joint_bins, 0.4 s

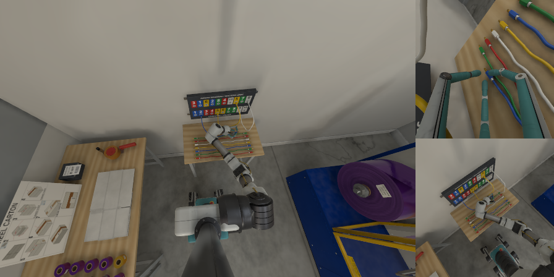R joints 30 10 -39 74 -21 -100 -84, 641 -307 35, 27 -68 -68, -25 64 -73, 21, tips 0 -17 199, 15 8 199, -15 9 199. Torso joints 432. Base. Camera 45 -11 1137, 44 -4 -90, -9 -100 0

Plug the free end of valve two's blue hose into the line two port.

136 124 126 111 130 135 131 31 128 128 128 128 128 128 128 128 128 128 128 128 128
